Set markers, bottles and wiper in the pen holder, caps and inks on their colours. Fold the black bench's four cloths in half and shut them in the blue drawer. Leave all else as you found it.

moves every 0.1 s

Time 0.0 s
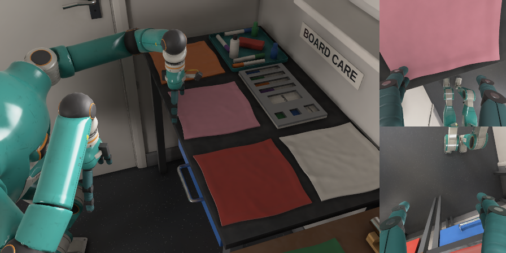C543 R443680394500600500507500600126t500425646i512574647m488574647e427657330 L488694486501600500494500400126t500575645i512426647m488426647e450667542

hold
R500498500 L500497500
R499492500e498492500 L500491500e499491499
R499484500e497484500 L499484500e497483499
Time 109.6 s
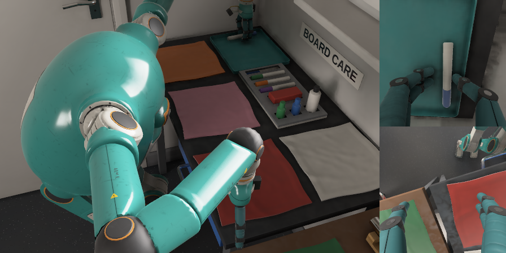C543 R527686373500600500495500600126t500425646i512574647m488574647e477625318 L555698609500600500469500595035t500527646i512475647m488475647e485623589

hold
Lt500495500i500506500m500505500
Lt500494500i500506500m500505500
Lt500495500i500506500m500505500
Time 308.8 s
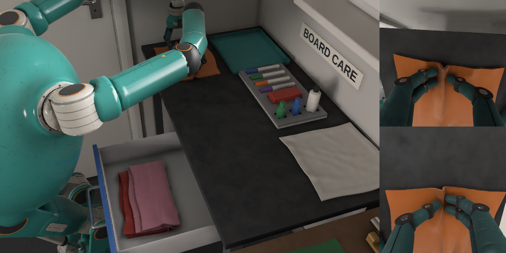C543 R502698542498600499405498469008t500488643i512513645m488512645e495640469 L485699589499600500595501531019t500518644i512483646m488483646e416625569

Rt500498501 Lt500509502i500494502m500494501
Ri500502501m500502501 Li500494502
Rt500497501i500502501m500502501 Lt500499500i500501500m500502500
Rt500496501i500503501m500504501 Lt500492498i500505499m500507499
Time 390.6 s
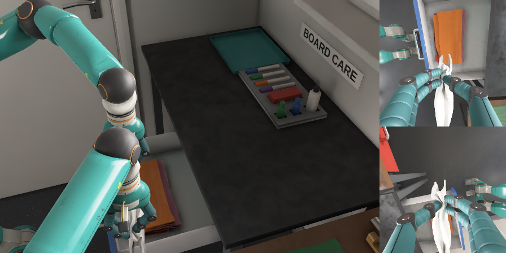C543 R471665353498600500401498485003t500490644i512510645m488510645e437623288 L463667399498600500599502516001t500508643i512490645m488491645e411600451

R494502529499496504500 L489502530499496504500
R493503531499496504500 L488503531500496505500
R494503531500496504500m500486494 L488503531500496505500
R494505530500496504500 L488504531499496504500m500515493
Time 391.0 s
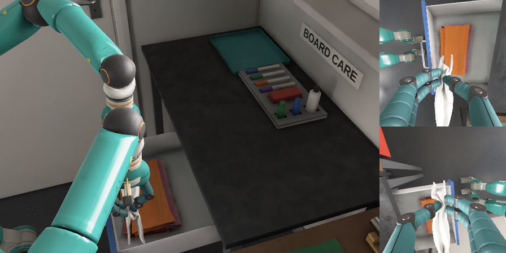C543 R468667367492600498403492478003t500490644i512510645m488510645e445626299 L457669413492600498597508522001t500508643i512490645m488490645e409598464

R494507529499496504500e513503524 L489506530499496504500
R494509528499497505500 L489509528499497505500
R493511527499497505500t500519490 L489511527499497506500
R493513526499497506500 L490513526499497506500t500483491
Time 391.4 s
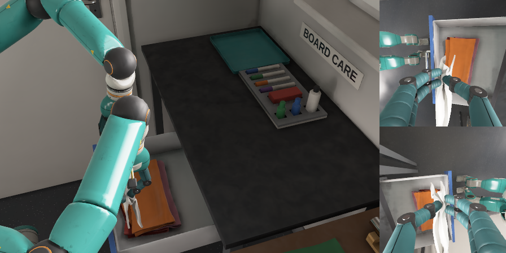C543 R464671379485599495405484474003t500490643i512510646m488510645e451628311 L452673425485599495595516526001t500508643i512490645m488490645e406599476

R494514524499498506500i500485493 L490514525499498506500e496506518
R494516523499498506500 L489516524499498506500e496506517
R493518521499497506500m500485493 L490518521498497506500
R494518516499498505500 L492518516499498506500
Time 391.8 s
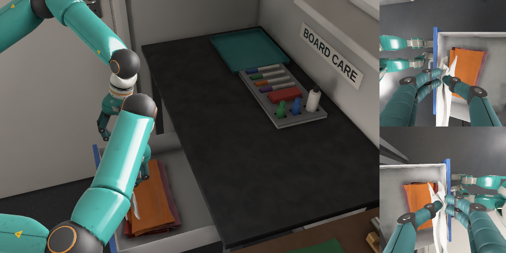C543 R461678389476597493408474471002t500491643i512511646m488510645e455633321 L447680435476597492592525529000t500508643i512490645m488490646e404603484

R496516511499499503500 L494516511499499504500t500483491
R497515506499499503500 L495516506499499503500
R496516503499499503500 L496516503499500503500
R497517501499500503500 L497516501499500503500
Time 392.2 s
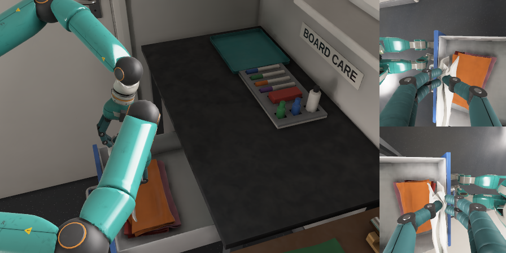C543 R460686391471595490409470470002t500491643i512511646m488510645e456637326 L445687438471595491591530529000t500507643i512490645m488490646e405607486

R498515499500500503500 L498516500500500503500
R498514499500500502500 L498515500500500502500
R498513500499500502500 L498513499499500502500
R498510500 L498510499
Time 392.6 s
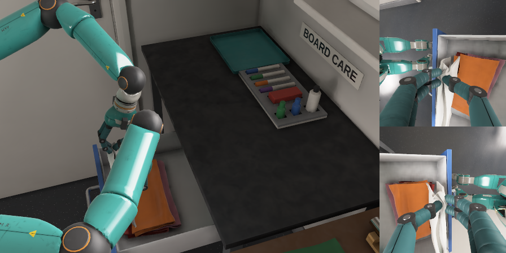C543 R459692391468594489410466471002t500491643i512511646m488510645e456641326 L444694437468594490590534529000t500507643i512490645m488490646e407612486

R499507499500500501500t500518491i500484493 L499507500500500501500
L499504500
R500501500
hold
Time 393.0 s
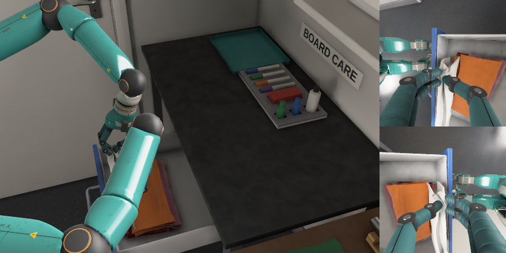C543 R459693391468594490411466471002t500491643i512511646m488510646e456642326 L443695437467594490589534529000t500507643i512490645m488490646e408613486

hold
hold
hold
hold
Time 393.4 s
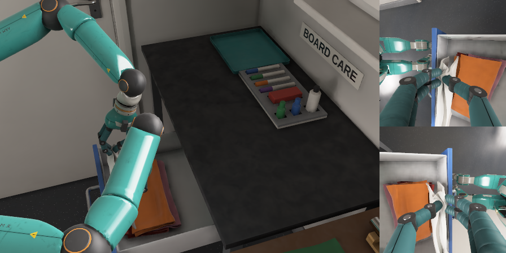C543 R459693391468594490411466471002t500491643i512511646m488510646e456642326 L443695437467594490589534529000t500507643i512490645m488490646e408613486

hold
hold
hold
hold
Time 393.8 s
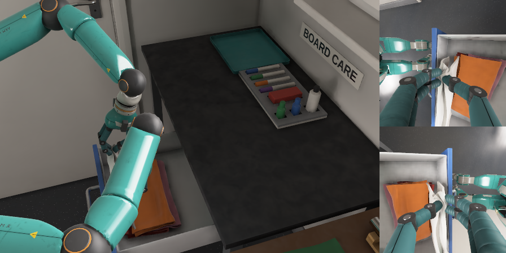C543 R458693391468594490411466471002t500491643i512511646m488510646e456642326 L443695437467594490589534529000t500507643i512490645m488490646e408613486

hold
hold
hold
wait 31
R500504500499500501500 L500503500499500501500
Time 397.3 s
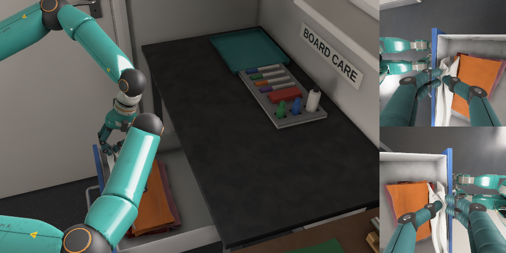C543 R459693391468594490411466471002t500491643i512511646m488510646e456642326 L443695437467594490589534529000t500507643i512490645m488490646e408613486

R501508500499500502500e500501501 L501507500499500502500
R502511500499500503500 L502510501499500502500
R503512501499500503500 L503511501499500503500
R505513502499500503500 L505511502499500503500
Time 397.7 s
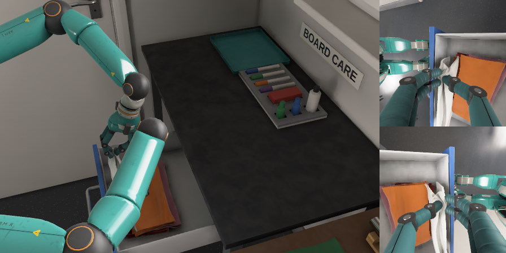C543 R459697391464593488412462472002t500491643i512511646m488510646e456644328 L444699438464593488588538528000t500507643i512490645m488490646e409617485

R508512503499500503500m500484493 L508510502499500503500
R510508503499500503500 L510508503499500504500
R512506504499500504500 L512506503499500504500
R514505504499500504500i500483492 L513504504499499503500
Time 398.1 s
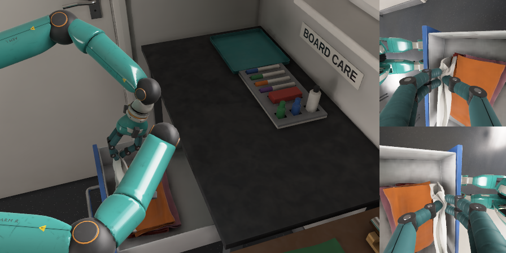C543 R463701392459590487414457473002t500491643i512511646m488511646e456647333 L448702439459590487586543527000t500507643i512490645m488490646e412623482

R514504505499499503500 L514504504499500503500
R513504505499499503500 L513505504499500503500
R513505504499500504500 L513505503499500503500
R513506504499500504500e500498519 L513504504499500504500
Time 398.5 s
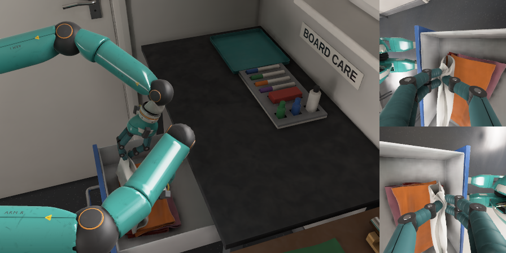C543 R469703394454587485417451473002t500491643i512511646m488511646e456648340 L454704441454588485584548527000t500507643i512490645m488490646e415629477

R513506504499500503500e500494520 L513504504499500504500
R513505504499500503500e499498521 L513506504499500503500
R512507504499500502500e498503522 L512507503500500502500
R510510504 L510509503
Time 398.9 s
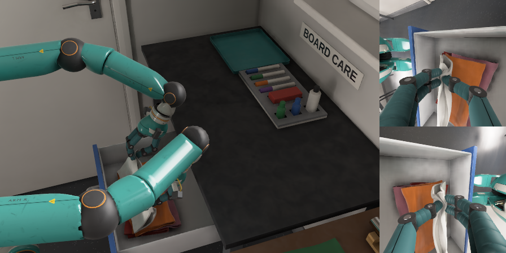C543 R475706396450585484419447474002t500492643i512511646m488511646e456648350 L459707442450585484581553526000t500507643i512490645m488490646e419637469

R510510503500500500500 L510509503500500500500
R509511502500500499500 L509511503500500499500
R508512503501500498500 L509511502501500498500
R507512503501500496500 L507511502502500496500
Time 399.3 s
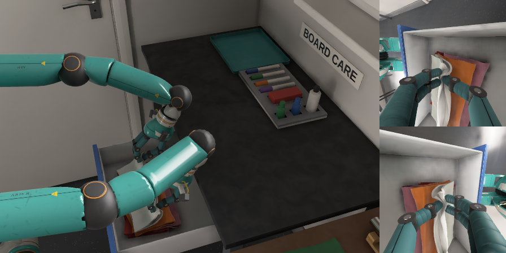C543 R479710397451586484419448474002t500492643i512511646m488511646e454650356 L463711444451586484581552526000t500507643i512490645m488490646e420644462

R507512503502500494500 L506511502502500494500
R506511502502500493500 L506511503502500493500
R505511501502500493500 L507511502502500493500
R505510501502500493500t500518490 L506510501502500493500
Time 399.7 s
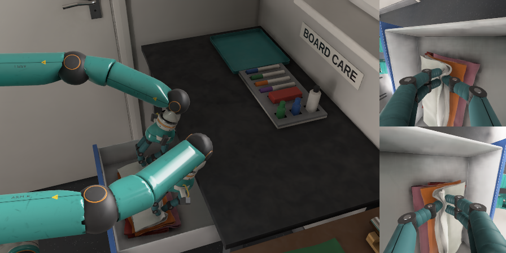C543 R482716398459590487414457472002t500491643i512511646m488511646e454651353 L466716445459590487586543528000t500507643i512490645m488490646e419643465

R504509501502500493500 L504508501502500493500
R502507501502500495500 L503506501502499494500
R502505501502500496500 L502504501501499496500
hold
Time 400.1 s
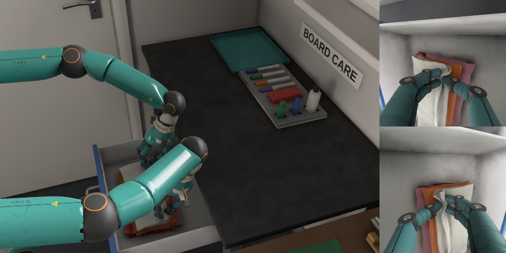C543 R483719399467594489411465471002t500491643i512511646m488510646e455652349 L468719445467594489589535529000t500507643i512490645m488490646e419641469

L501501500500500499500
hold
hold
R501501501501500497500 L501501501501500498500
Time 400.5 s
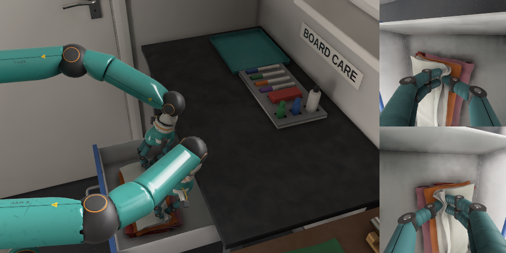C543 R483719399467594490411466471002t500491643i512511646m488510646e455652349 L468719445468594489589534529000t500507643i512490645m488490646e419640469

R502501501502500495500t500515492i500486494m500487494 L502501501502500496500t500487493i500512495m500513494
R502501500502500495500t500504498i500495498m500496498 L503501501502500494500t500497498i500503498m500504497
R502500500502500495500t500494501i500503500m500504500e502494491 L502500501502500494500t500507502i500495501m500496500
R502500501501500495500t500489502i500508501m500509501 L502500501501500495500t500513502i500490501m500492500e499489505
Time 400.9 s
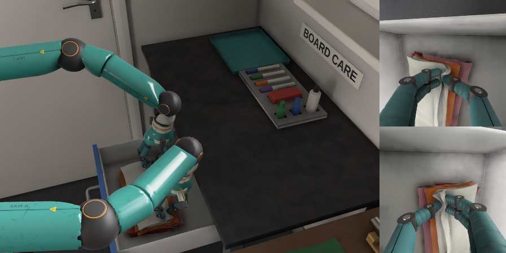C543 R484720399474596492408473470006t500489644i512512646m488511646e456651345 L469720446475596492592526530004t500509643i512489645m488488646e418637472

R502500501501500496500t500491502i500506501m500507501 L502501500501500496500t500511502i500492501m500494501
R502500501501500497500t500489501i500511500m500509500 L503500500501500497500t500514502i500491501m500491501
R503500501501500497500t500496500i500505500m500504500 L503500501501500497500t500506501i500495501m500495501
R503500501501500497500t500495500i500506500m500506500 L502500501501500497500t500505500i500494500m500494500
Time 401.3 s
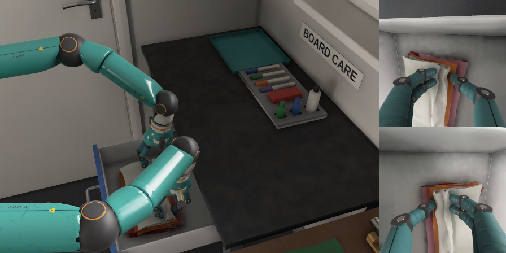C543 R486720400480598493407479470026t500477646i512521647m488521646e456650343 L471720446480598494593521530027t500524646i512480647m488480647e417634473

R502500501501500497500t500497500 L502499501501500497500t500502500m500496500
R502499500501500497500t500495500i500505500m500505500 L503499501501500497500t500504500i500495500m500495500
R502499500501500497500 L503500501501500497500m500496500
R503500501501500497500t500495500i500505500m500505500 L503500501501500497500t500505500i500495500m500495500
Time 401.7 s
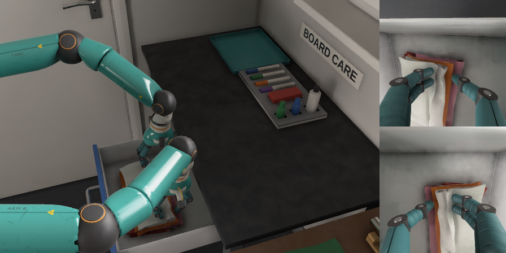C543 R487719400484599495406484470035t500473646i512526647m488525647e456649341 L472719446484599495594516530035t500527646i512475647m488475647e417632474

R503500501501500497500 L502500501501500497500t500503500
R502500501501500497500t500495500i500505500m500506500 L502500501500500497500t500505500i500494500m500495500
R502500501501500497500m500504500 L503500501500500497500t500503500i500497500
R503500501501500497500t500495500i500505500m500505500 L503500501501500497500t500505500i500495500m500494500
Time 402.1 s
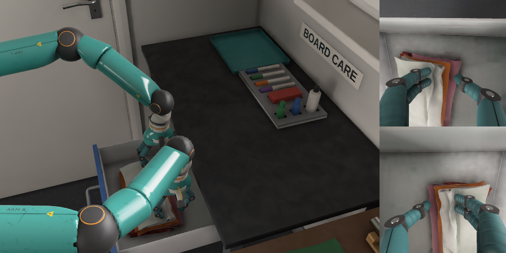C543 R488719401489599496405489469045t500468646i512530647m488531647e456649340 L473719447489599496595512530045t500532646i512469647m488470647e416631475

R502499501501500497500i500504500 L502499501501500497500m500496500
R501499500 L501499500t500503500
hold
Rm500501500
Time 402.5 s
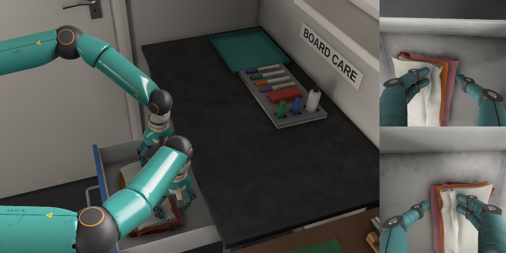C543 R489719401492600497405491469052t500465646i512534647m488534647e456648339 L474719447492600497595509530052t500535646i512466647m488466647e416630476

hold
Rt500501500i500499500m500499500 L500500500501500499500t500499500i500501500m500501500
R498499500501500496500t500505499i500497499m500497499 L499499500502500496500t500495499i500503499m500503499
R497498499503500492500t500504500i500497500m500497500 L497498500502500493500t500496500i500503500m500503500
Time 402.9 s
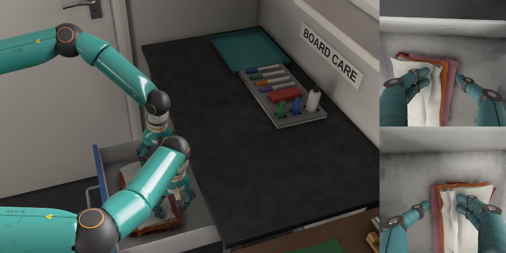C543 R488719401496600499405496469048t500467645i512533646m488532646e456648338 L474719447496600499595505530048t500533645i512468646m488467646e416628476

R496498498503500491500t500505499i500496499m500496499 L496498499503500491500t500495499i500504500m500504500
R496498499503500491500t500511498i500491499m500491499 L496498499503500490500t500489498i500509499m500509499
R496498499503500491500t500501500i500499500m500499500 L496498499503499490500t500498500i500501500m500501500
R496498499503500491500t500507499i500495500m500495500 L497498500503499491500t500492499i500506499m500506499
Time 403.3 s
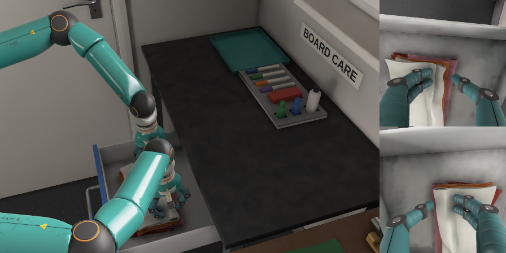C543 R487718400510599503405511469036t500474644i512527646m488527646e456646330 L472718447510599504594489531036t500526644i512473646m488473646e413620478

R497498499503500491500t500498501i500499501m500499501e499494488 L497498499503500491500t500502501i500501501m500501501
R498498499503500491500t500504500i500497500m500497500 L497498500503500491500t500496500i500503500m500504500
R498498499503500490500t500500501i500498501m500499501 L498499500503500491500t500501501i500501501m500501501e497488498
R498499500503500490500t500504500i500497500m500497500 L499499500503500491500t500496499i500503499m500503499e497493502
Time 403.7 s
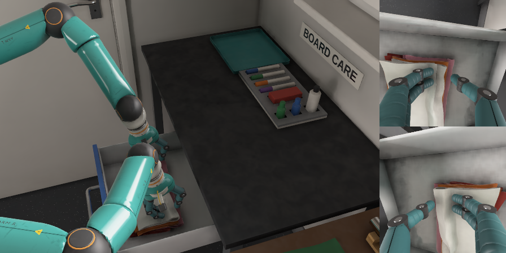C543 R486717400525597508408526470032t500476645i512525647m488525646e456644325 L471717446524597508592475530032t500524645i512475646m488475646e412614477

R499499500503501491500t500511497i500491498m500491498 L499499500503500491500t500489497i500509498m500508498e497497505
R500500500503501492500t500502500i500498500m500498500 L500500500503500491500t500499500i500501500m500501500e498500505
R502500500503500492500t500505499i500495499m500495499 L502500500502500492500t500496499i500504499m500505499
R504499501502500493500t500495502i500502501m500502501 L504500501502500493500t500505502i500499501m500499501e499502504
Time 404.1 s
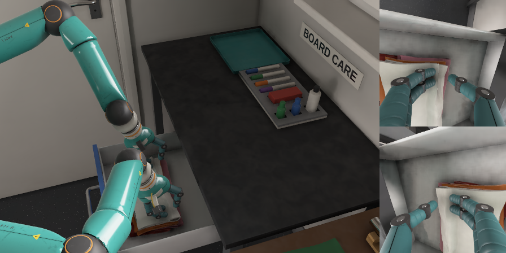C543 R487717400537592512412539472021t500482644i512520646m488520646e455644322 L472717447536592512588462529023t500519644i512479645m488479646e411613479

R504500502502500495500i500501501m500501501 L504500501502500495500e500506505
R505501502501500496500i500501501m500501501 L505500502501500496500i500498501m500498501e500505504
R506500502501500497500 L507500502501500496500i500500501m500500501e500504503
R506500502501500497500 L506501502501500497500e501503500
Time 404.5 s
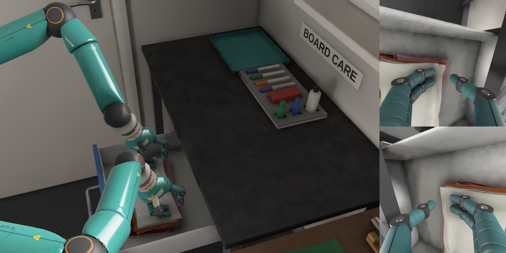C543 R490717401542590514414544473026t500478645i512521647m488521647e455645322 L475717447542590514585456528027t500522645i512478647m488478647e411615481

R507500502 L506501502501500498500
R506501502500500499500 L507500502
R506500502501500499500 L507500502500500499500
R506501502 L506501502
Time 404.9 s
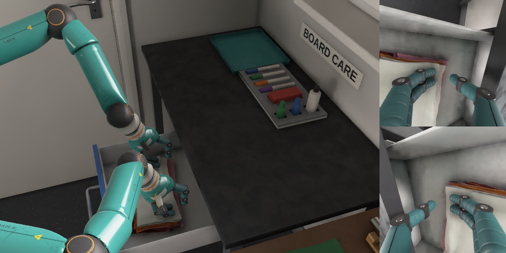C543 R492717402544589514415546473026t500478645i512521647m488521647e455646323 L478717448544589514584454528027t500522645i512479647m488479647e412616480

R507501502500500499500 L506501502500500499500
R506501502 L506501502m500500499
R504500501
L501500500
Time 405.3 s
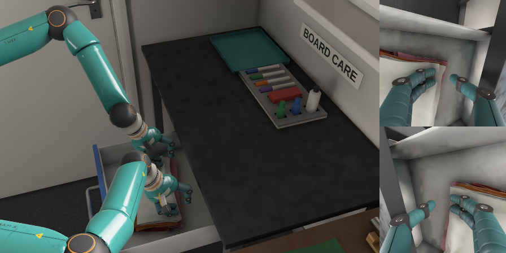C543 R495717403544589514416547473026t500478645i512521647m488521647e455646324 L479717449544589514584454528027t500522645i512479647m488479646e412617480

hold
hold
R498494499500500501500 L499494500500500501500
R496487499499500502500 L497487499500500502500
R494481498499500504500 L494481498499501504500m500500501
